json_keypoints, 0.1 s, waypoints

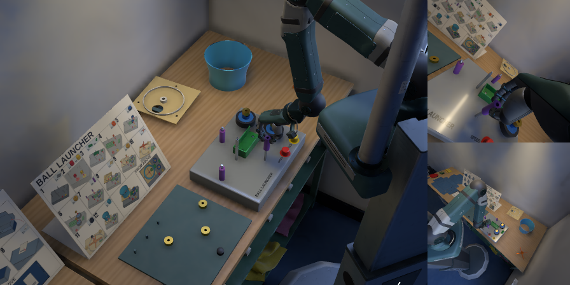R 346 212 1000, 1 2 -100, 83 55 2, 11, tips 15 34 124, 24 60 125, 6 59 125. Base. Camera -683 785 2249, 63 -24 -74, -35 -94 0
{"arm": {"points": [344.1, 209.9, 1120.0, 332.8, 203.7, 999.7, 358.4, 220.6, 1000.3], "thumb": [14.7, 33.6, 123.7], "index": [23.9, 59.7, 125.1], "middle": [5.7, 59.0, 125.5]}, "base": [0.0, 0.0, 0.000]}

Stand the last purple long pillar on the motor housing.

{"arm": {"points": [343.9, 210.0, 1113.5, 337.1, 206.7, 993.3, 353.8, 217.7, 993.7], "thumb": [16.0, 44.4, 120.7], "index": [22.5, 52.8, 123.0], "middle": [5.6, 54.2, 123.6]}, "base": [0.4, 0.0, 0.000]}
